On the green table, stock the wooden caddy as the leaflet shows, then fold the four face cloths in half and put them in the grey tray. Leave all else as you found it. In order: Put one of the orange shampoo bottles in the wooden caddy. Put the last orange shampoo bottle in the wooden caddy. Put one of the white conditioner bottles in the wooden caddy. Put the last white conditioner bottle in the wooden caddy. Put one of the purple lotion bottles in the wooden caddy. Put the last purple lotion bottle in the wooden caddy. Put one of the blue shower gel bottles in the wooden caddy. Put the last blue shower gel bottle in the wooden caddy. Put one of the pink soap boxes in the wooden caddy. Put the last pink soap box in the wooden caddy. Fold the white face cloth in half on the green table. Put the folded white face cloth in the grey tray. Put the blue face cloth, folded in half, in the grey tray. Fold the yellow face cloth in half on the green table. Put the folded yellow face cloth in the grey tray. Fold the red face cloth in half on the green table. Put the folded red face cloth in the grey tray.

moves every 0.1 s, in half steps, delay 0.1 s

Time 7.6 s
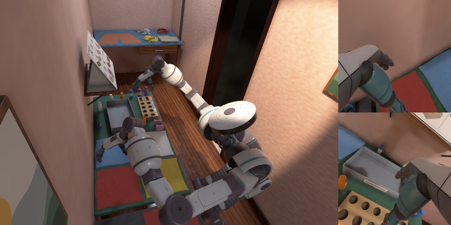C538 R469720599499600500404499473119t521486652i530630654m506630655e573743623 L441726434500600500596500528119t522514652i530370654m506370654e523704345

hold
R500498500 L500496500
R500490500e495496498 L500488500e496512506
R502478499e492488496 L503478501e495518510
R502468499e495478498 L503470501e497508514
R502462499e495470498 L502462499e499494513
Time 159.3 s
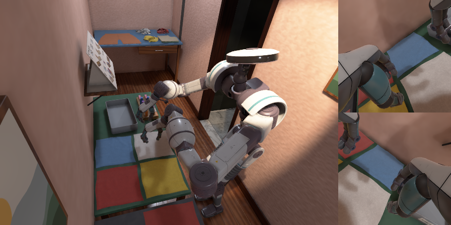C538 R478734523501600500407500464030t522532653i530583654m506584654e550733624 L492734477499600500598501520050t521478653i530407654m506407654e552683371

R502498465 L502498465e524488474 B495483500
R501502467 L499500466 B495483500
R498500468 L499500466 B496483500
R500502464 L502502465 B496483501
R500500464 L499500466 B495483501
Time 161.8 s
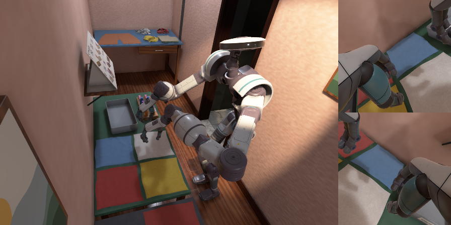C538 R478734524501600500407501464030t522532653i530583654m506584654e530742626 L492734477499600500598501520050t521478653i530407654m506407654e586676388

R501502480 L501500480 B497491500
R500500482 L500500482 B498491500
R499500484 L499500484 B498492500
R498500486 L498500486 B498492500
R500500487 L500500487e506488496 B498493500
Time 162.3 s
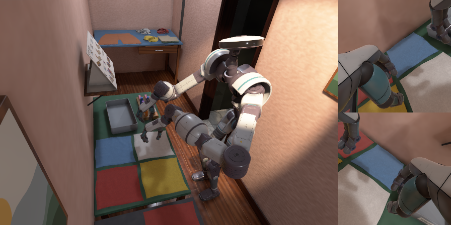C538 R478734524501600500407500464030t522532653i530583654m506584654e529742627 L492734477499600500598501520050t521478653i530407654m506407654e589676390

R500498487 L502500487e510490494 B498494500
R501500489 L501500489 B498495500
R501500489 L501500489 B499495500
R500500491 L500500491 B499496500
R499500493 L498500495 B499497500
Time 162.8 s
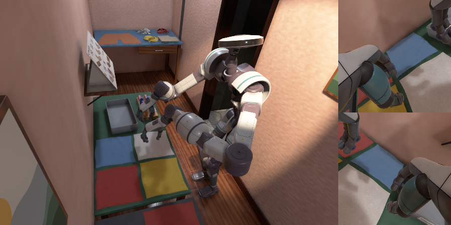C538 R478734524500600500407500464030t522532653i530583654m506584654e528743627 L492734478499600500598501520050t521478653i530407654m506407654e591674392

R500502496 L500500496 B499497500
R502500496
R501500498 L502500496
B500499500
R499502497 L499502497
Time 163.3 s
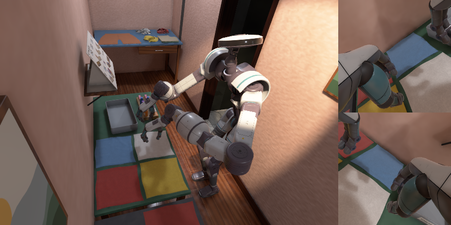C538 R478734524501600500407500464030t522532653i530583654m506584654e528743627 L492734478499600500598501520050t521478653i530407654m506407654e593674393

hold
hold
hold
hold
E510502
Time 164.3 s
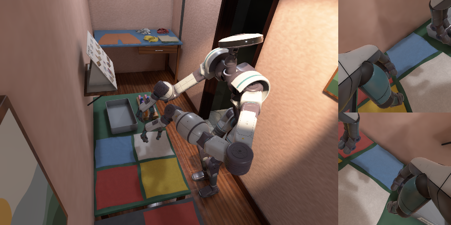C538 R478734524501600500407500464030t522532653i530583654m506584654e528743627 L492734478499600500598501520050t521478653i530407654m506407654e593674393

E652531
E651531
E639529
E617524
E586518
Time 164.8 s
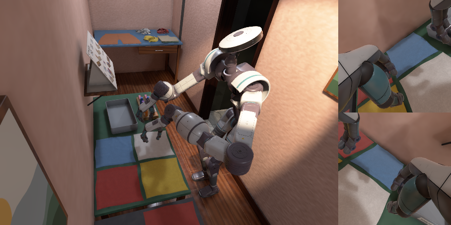C538 R478734524501600500407500464030t522532653i530583654m506584654e528743627 L492734478499600500598501520050t521478653i530407654m506407654e593674393

E551511
hold
hold
hold
hold
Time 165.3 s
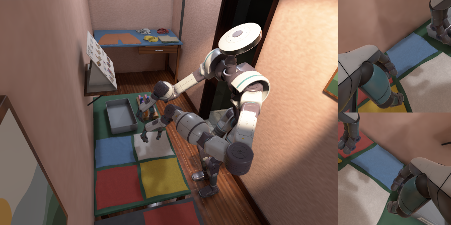C538 R478734524501600500407500464030t522532653i530583654m506584654e528743627 L492734478499600500598501520050t521478653i530407654m506407654e593674393

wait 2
R502508500t500498500i500503500m500502500 L502508500t500502500i500498500m500498500
R504518501t500494500i500506500m500506500 L504518501i500497500
R508534502t500491500i500509500m500509500 L505534503i500498500m500498500
R510546502500500498500t500490500i500510500m500510500 L507548504500500498500
R513562505 L511562504
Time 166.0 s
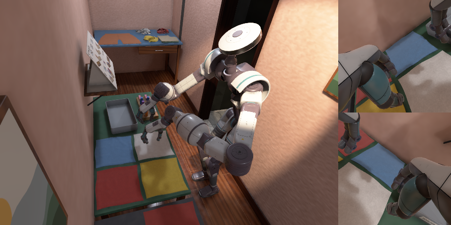C538 R479739524501600500407501464045t522525653i530591654m506591654e532745629 L493739478500600500598500520054t521479653i530405654m506404654e593678394

R515570505m500503500 L513570505e505526503
R517572506 L513572505
R518568504500500498500 L513568505500500498500
R514560503 L511562504
R512552502e523510519 L509552504
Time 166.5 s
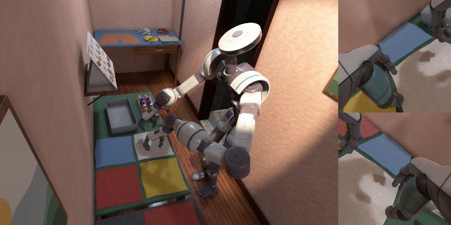C538 R483756526502600501407502464055t522520653i530596654m506596654e540750634 L496756479501600500598499520054t521480653i530405654m506404654e594684395

R509542504 L508542502
R507532504 L506532501
R506520501 L504522501
R504514501 L502512500e498498500
hold
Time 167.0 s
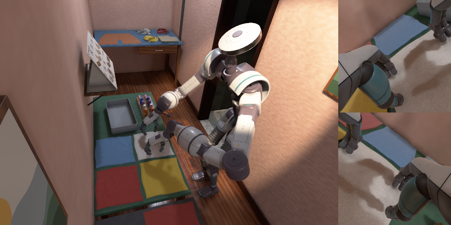C538 R486767526503600501407503464055t522520653i530596654m506596654e545753638 L498767480501600500598498520054t521480653i530405654m506404654e595689396

R500502500500502498500 L500502500500502498500
hold
R500500500500500500500 L500500500500500500500
hold
hold
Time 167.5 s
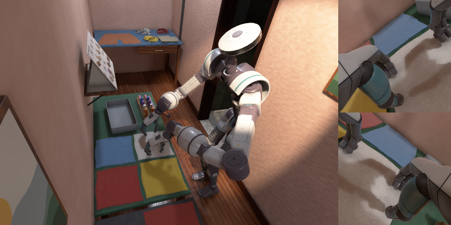C538 R486767526503600501407503464055t522520653i530596654m506596654e545753638 L498767480502600500598498519054t521480653i530405654m506404654e594689396

hold
R500504500 L500504500
R500508500 L500508500
R500510500 L500510500
R498510500 L500510500
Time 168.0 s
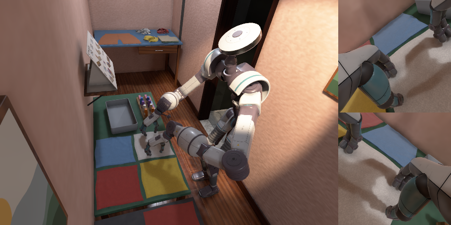C538 R486769527503600501407503464055t522520653i530596654m506596654e546753638 L498769480502600500598498519054t521480653i530405654m506404654e594689396

R498510500 L500510500
R500506500 L500508500
R500504500
hold
L500504500
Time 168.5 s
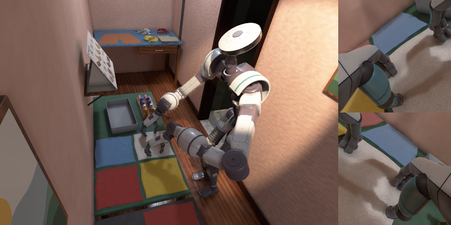C538 R486770526503600501407503464055t522520653i530596654m506596654e546753638 L498770480502600500598498519054t521480653i530405654m506404654e595690396

Ri499500501
hold
Rt500503500i500499500m500499500 Lt500498500i500501500m500501500
R500504500t500505500i500495500m500496500 L500504500501500496500t500494500i500504500m500505500
Rt500505500i500494500
R500504500t500504500m500495500 L502504500501500496500i500505500m500505500
Rt500504500i500493499m500495500 Lt500496500i500505500m500505500
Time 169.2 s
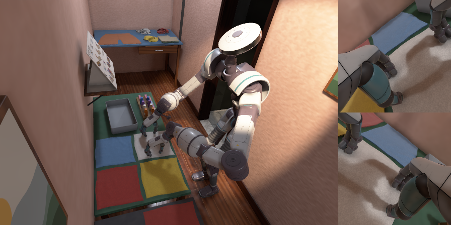C538 R485770526503600500407503464048t522525653i530594655m506593654e546753638 L498770480503600500598497520047t521475653i530406655m506407654e594690397

Rt500504500i500498499m500495500 Lm500505500
Rt500504500m500495500 Lt500497500i500505500m500505500
Rt500504500m500495500 Lt500496500i500505500m500506500
Rt499504500m500499500 Li500506500m500506500
Rt499504500 Lt500496500i500506500m500506500
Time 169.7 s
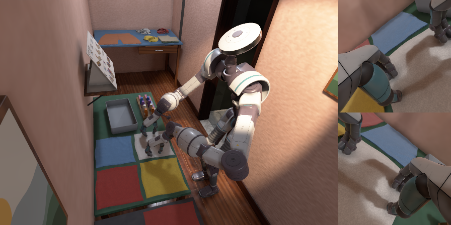C538 R485770526502600500407502464040t522530653i530591654m506590655e546753638 L498770480503600500598497519038t521470653i529411655m506412655e594690397

Rt500504500 Lt500496500i500507500m500501499
Rt500504500 Lt500496500i500507499
Rt500504500 Lt500496500i500508499
Rt500504500m500499500 Lt500496500i500503499
Rt500504500 Lt500496500
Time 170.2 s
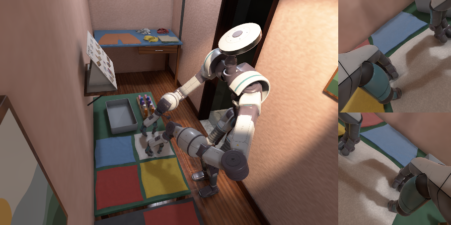C538 R486770526503600501407503464035t521536654i530591654m506591655e546754638 L498770480503600501598497519028t521464653i530418655m506413654e594690397

Rt500504500 Lt500496500
Rt500504500 Lt500496500
Rt500505500 Lt500496500i501500500
Rt500504500 Lt500496500
Rt500505500 Lt500496500
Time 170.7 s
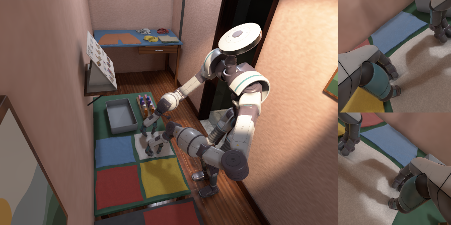C538 R486770526503600501407503464029t522542654i530591654m506591655e546753638 L498770480503600501598497519023t522459653i530417655m506412654e594690397

Rt500505500 Lt500496500
Rt500505500 Lt500496500
Rt500505500 Lt500496500
Rt500505499i500501500 Lt500495500
Rt500506499 Lt500495499
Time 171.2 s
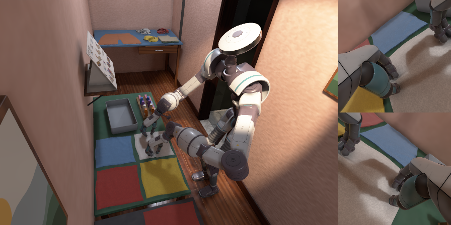C538 R486770526503600501407503464022t522548654i530591654m506591655e546753638 L498770480503600501598497520018t522453654i530417655m506412654e594690397

Lt499495499
Lt500495500
Lt500497500
Rt500503499i500498500m500498499 Lt500496500
Rt500507498i500496500m500497499 Lt500498499i500502500
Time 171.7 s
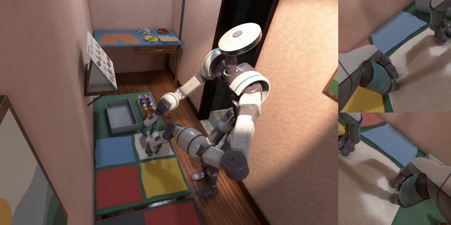C538 R486770526503600501407503464018t522553653i530591654m506591655e546753638 L498770480503600501598497520012t522448654i530417655m506412654e594690397

R500502500t500507497m500496499 L502502500t500495497i499504499m500502499
R500498500500500498500t500505498 L502500500t501493497i499505499m500503499
R500494500i500497499 L504496501500500498500i500505499
R498490500501500496500 L504490501
R498490500i500499500 L504490501500500498500
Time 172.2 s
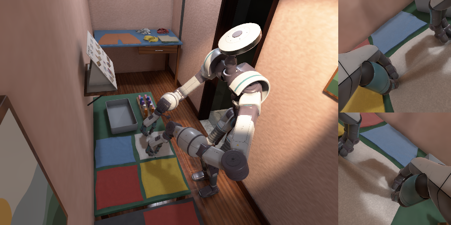C538 R486770526504600501407504464007t522560651i530587654m506588654e546753638 L498769480504600501598496520003t522441651i530420654m506415653e594690396

R498492500 L502492500
hold
Rt499494503i500500501m500498501
Rt499496503i500497501m500497501
Rt500493502m500496501
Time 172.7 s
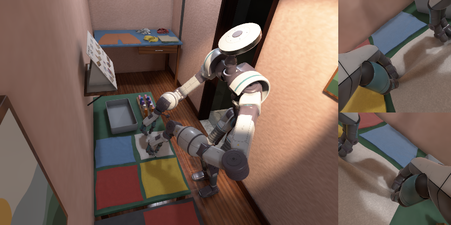C538 R485768526505600501407505464009t521557652i530586655m506586654e545753637 L499768480505600501598495520003t522441651i530420654m506415653e594689396

Ri500494500m500495500
Rt500497500i500494500m500494500
Rt500503500i500494500m500494500
Ri500494500m500494500
Ri500494500m500494500
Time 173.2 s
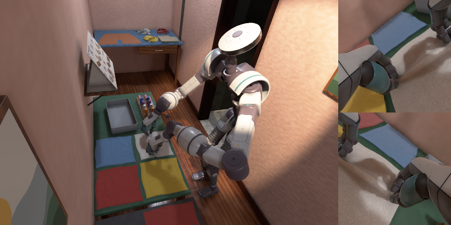C538 R485768526505600501407505464002t521554653i530577655m506577655e545753637 L499768480505600501598495520003t522441651i530420654m506415653e594689396

Rt500488500i500497500m500497500 Lt499500500i500501499
Rt500485500i500502500m500502500 Lt499514502i500495500m500495501
Rt500483500i500507500m500507500 Lt500525503i500486501m500489501
Rt500486500i500509500m500509500 Lt500538502i500483501m500488501
Rt500487500i500510500m500510500 Lt500528500
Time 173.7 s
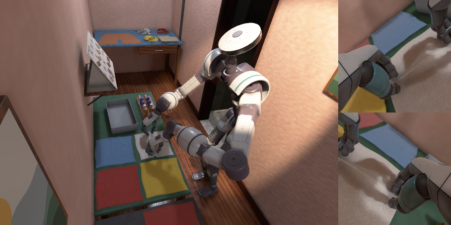C538 R485768526505600501407505464023t522537654i530580655m506580655e545753637 L499768480505600501598495519039t522466654i530407655m506405654e594689396

Rt500488500i500511500m500511500
Rt500489500i500511500m500511500 Li500498500
Rt500489500i500511500m500511500
Rt500492500
hold
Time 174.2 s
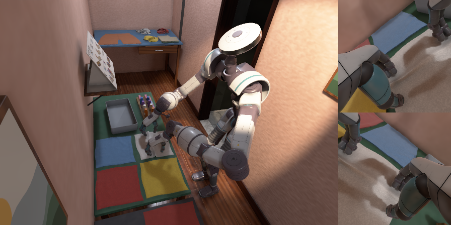C538 R485768526505600501407505464054t521521654i530596655m506596655e545753637 L499768480505600501598495519059t522482653i530402655m506402655e594689396

hold
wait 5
R500502500 L500502500
R500504500 L500504500
R500508500 L500508500
R500510500 L500510500
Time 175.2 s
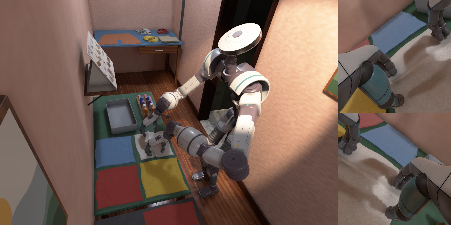C538 R485769526505600501407505464059t521518654i530598655m506598655e545753637 L499769480505600501598495519059t522482653i530402655m506402655e594689396

R500512500 L500512500
R500510500 L500510500
R500510500 L502510500
Ri500501500 Lm500499500
L500510500
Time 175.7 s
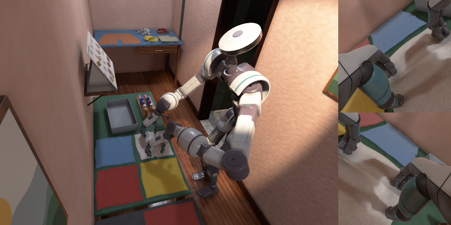C538 R485770526504600501407504464059t521518653i530597655m506598654e546753637 L499770480504600501598496520059t522482653i530402655m506402654e594690397

Rm500501500 Lm500499500
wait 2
R498508500503500495500 L500510500502500492500m500498501
R498508500504500491500i500501500 L500510500502500488500i500499500
Ri500501499
Rm500500501
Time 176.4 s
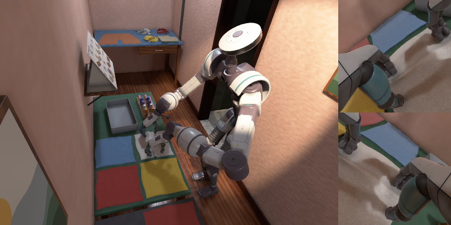C538 R485770526506600502407506464060t521518653i530598655m506598654e545753637 L499770480506600501598494520059t522482653i530402654m506402654e594690397

hold
hold
R500508500500500502500i500501501 L502510498500500502500
R502506500496500507500m500500502 L504508499498500508500m500498501
R504504503496500511500m500501502 L506506501497500514500e515504497
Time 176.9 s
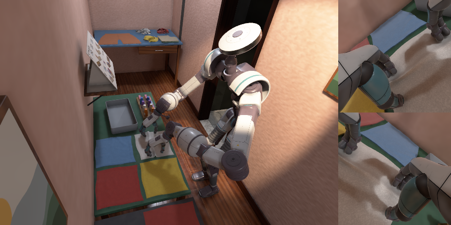C538 R485770526504600501407504464059t521518653i530597654m506598654e545753637 L499770480504600501598496520059t522482653i530402654m506402654e594690397

R504504503495500513500 L506504501497500514500
R502506500i500501500 L504506501498500508500i499499501
R500510500498500502500i500499500 L502510500i500500501
Ri500499500m500501500 Lt500501500i500501500m500501500
R500508500500500500500 Lt500502500
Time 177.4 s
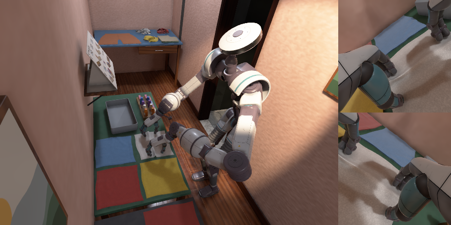C538 R485770526497600498407496464060t521518653i530599655m506598656e549754640 L500770480496600499598504520060t521481653i530401655m506400655e597691396

Rm500501499
hold
Rt500502500i500498500m500497500 L500510500t500500501i500502500m500503500
R498508500500500498500t500505500i500495500m500495500 L500510500500500498500t500496501i500505500m500506500
R498508500501500496500i500495500m500495500 L500510498501500496500i500505500
Ri500495500m500494500 L498510498t500496500i500506500m500506500
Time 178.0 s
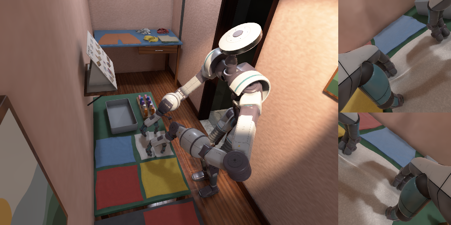C538 R486770526498600498407497464058t521518653i530597655m506597655e549754640 L500770481497600499598503520056t521480653i530404655m506403655e597691396

Rt501500500i500494500m500499500 Lt500495500i500506500m500506500
Ri500494500 Lt500499499i500506499m500506499
Ri500494500 Li500507499m500501499
Ri500494500 Li500506500
Ri500493500 Lt500499500
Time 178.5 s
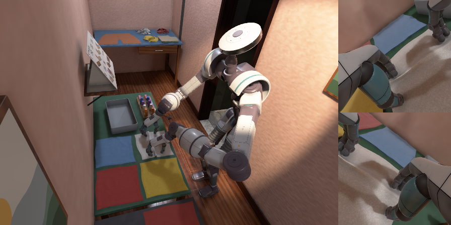C538 R485771526498600498407498464054t521519653i530590655m506596655e549754640 L499770480498600499598502519051t521480653i530411654m506407655e596691396

Ri500492500 Li500505500
Rt501506499i500493498m500497499 L500508498500500498500i500507499
Rt501519497i500486496m500493498 Lt501494500i500505499m500501500
R502508500502500498500t502529494i500480494m500490497 Lt501483498i500512497m500505499
Rt502529494i500482495m500490498 Lt502472495i500519495m500509498
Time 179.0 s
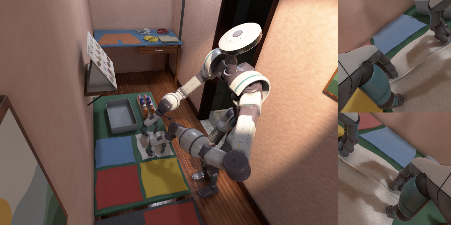C538 R486771526499600499407498464029t522533651i530576652m506590653e549754640 L499770480498600500598502519044t521477653i530415654m506408654e596691396

Rt502521495i500487497m500491499 Lt502471493i500520494m500510497
Rt501512497i499491498m500492499 Lt502478494i500515496m500509498
Rt501512496i499489497m500492499 Lt501487496i500510497m500508499
Rt501514496i499488496m500493499 Lt500490498i499510498m500506500
Rt501515496i500487496m500494500 Lt501488497i499512497m500506500
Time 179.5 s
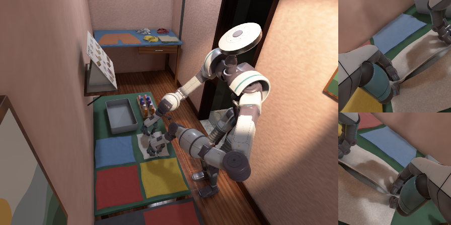C538 R485771526499600499407498464009t523545649i529569652m506580652e549754639 L499771480499600500598501519006t524453649i530431651m506421651e596691396

Rt501516495i500486496m500494500 L502504500t501487496i499513496m500506499
Rt502517494i500484495m500494499 Lt501485495i500515495m500506499
Rt502519493i500483494m501493498 Lt501484495i500516495m500506500
Rm501493498 Lt501483494m500505499
Rt502520493i499483494 Lt501482494i499518494m500505499
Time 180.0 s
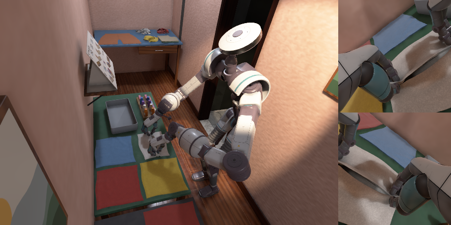C538 R485771526498600499407498464005t523545651i530567653m506574652e548754639 L499771480498600500598502519002t524453650i530432653m506428652e596691396

Rt501521493i498482493m500494499 Lt501481493i499518493m501505499
Lt501480492i499519493
Rt502523491i499481492m500494498 Lt501478492i498519493m500505499
Rt503522492 Lt500479492m500504499
Rt502509497i502494498m500504501 Lt499492497i499505497m500493501
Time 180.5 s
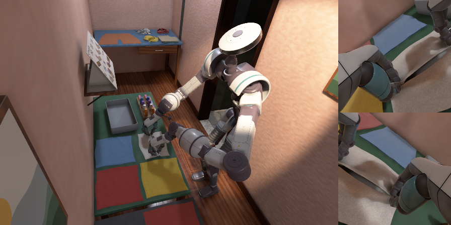C538 R485771526498600499407498464003t521546651i527567654m506572652e548754639 L499770481498600500598502519000t523454651i530434654m506432652e596691396

Rt501484502i503519502m500521503 Lt499518502i501478502m500475503
Rt501467502i503533501m500528502 Lt499536502i501464501m500469503
Rt500463501i501533500m500524501 Lt499540502i500465501m500467501
Rt500468500i501532499m499525500 Lt500534499i500467499m500475500
Rt500478498i501525497m499519499 Lt500523498i500475497m500480499
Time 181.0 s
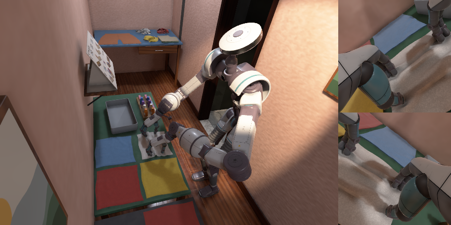C538 R486771526498600499407498464060t522516653i530597655m506598654e549754640 L500770480498600500598502519065t522485654i530401655m506398654e597691396

Rt500483498i501518497m499516499 Lt500518497i500482497m499487499
hold
Rt500499501i500495502m500501501 Lt500499501i500504501m500501501
Rt500510501i499486502m500495501 Lt500481502i500515502m500508501
Rt501520500i499480502m500490501 Lt501470500i500522501m500512500
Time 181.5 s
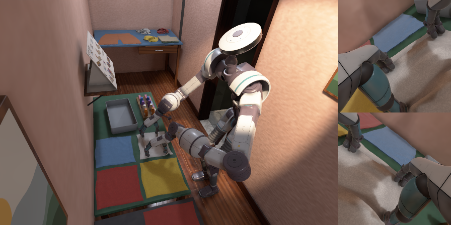C538 R485771526498600499407498464082t522509653i530612654m505611653e548754639 L500771480499600500598501519094t522500652i529385653m506385654e596691396

Rt501526498i499481500m500489500 Lt501466498i500521500m500513500
Rt501519498m500490499 Lt501474497i500514499m500511499
Rt500509499i500491499m500491500 Lt501485498i500510499m500511500
Rt499501500m500492500 Lt500496500m500510500
Rt499498501 Lt500502501m500508500
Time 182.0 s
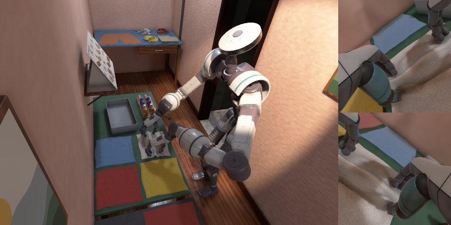C538 R485771526498600499407498464044t523531652i529593654m506598654e548754639 L499771480499600500598502519041t522467651i530409654m506401654e596691396

Rt499498501i500497500 Li500502500m500506500
Rm500496500 Lt499503500m500505500
Rt499497500 Lt499504501i500501501
Rt499496500 Lt499505501i500500501
Lm500503500
Rt499496501 Lm500503500
Ri500499500
hold
hold
Lt499504501
hold
Rt499496500
hold
hold
Rt499496501
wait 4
R502504502t499495501i500501501m500500501 L502504500t500506501i500498500m500501500
Rt499489501i500508501m500506501 Lt499514502i500490501m500493501
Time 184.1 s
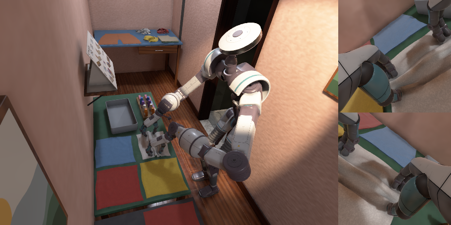C538 R485771526498600499407498464043t522528653i530590654m506593654e548754639 L499770480498600500598502519038t522469652i529411654m506407654e596691396

Rt499482500i500515500m500512500 Lt500522501i500482500m500485500
Rt500482500i500516500m500514500 L502504498t500523500i500481500m500483500
R500504500t500484500i500514499m500513500 Lt500521499i500485499m500486499
Rt500488500i500509499m500510500 L500504500t500516499i501490499m500490500
Rt500491499i500506499 Lt500511499i501493499
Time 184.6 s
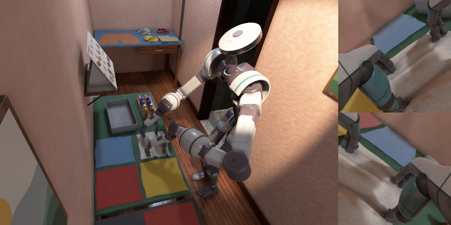C538 R485771526499600499407498464077t521510653i530608654m506607654e548754639 L500770480499600500598501519082t522493653i530390654m506390654e596691396

Rt500492499m500506500
Li500499500
Lt500497500i500504501m501500500
Ri500500501m501503501 Lt500491501i499508501m500502500
Rm501502501 Lt500486501i499510501m500504500
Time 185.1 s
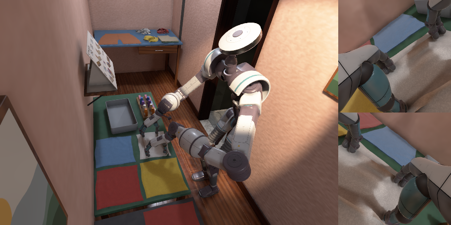C538 R485771526499600499407498464083t521507653i530611654m506610654e548754639 L500770480499600500598501520089t522498653i530388654m506388654e596691396

Rt500494500i501499501 Lm500504500
R500504500t500498500i501500500 Lt500492500m500504500
Rt500505500i500498500m500499500 Lt500496500m500503500
Rt500509500i499495500m499498500 Lt500498500m500503500
Rt500510500i499494500m500497500 Lt500499500
Rt500507500m500496500 Li500501500
